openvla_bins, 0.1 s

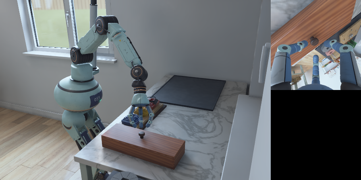R 28 166 1153, 3 98 -18, -2 -18 -98, 50, tips 0 -33 146, 28 16 146, -28 16 146. Base. Camera 700, -4 -93 -36

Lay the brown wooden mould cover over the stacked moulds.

129 136 127 127 128 129 90 128 128 128 128 128 128 128 128 128 128 128 128
